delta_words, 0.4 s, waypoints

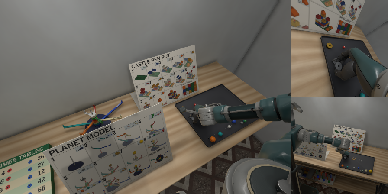R 274 684 410, 1 100 -1, 30 1 95, 23, tips 15 28 124, 24 66 125, 7 66 125, -10 40 60, -21 40 54. Base. Head -24 50. Camera 703, 0 77 64, 100 0 0

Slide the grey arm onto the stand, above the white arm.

R left 1 up 15 away 1 close 14t502515496i499493498m499492497r500501496l500501498 B500500500
